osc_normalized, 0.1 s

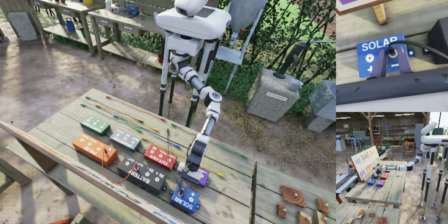R 921 333 71, 66 0 -75, -1 -100 -1, 22. Base. Camera 1208 311 854, -67 -24 -71, -42 90 9

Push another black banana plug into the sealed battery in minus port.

[-0.026, 0.001, 0.009, 0.000, 0.000, 0.000, 0.60, 0.000, 0.000, 0.000]
